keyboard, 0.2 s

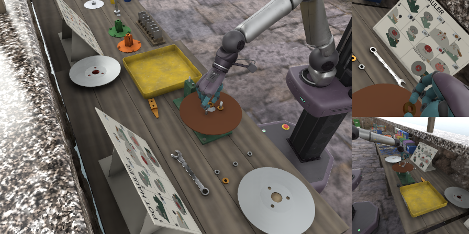R 129 729 737, -1 100 -1, -68 -1 -74, 8, tips 18 30 107, 19 62 108, 6 44 63, -10 42 56, -22 42 51. Base. Camera 1674, 1 73 68, 100 -1 0

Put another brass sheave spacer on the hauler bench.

> d26 r1 s36 e1 x8
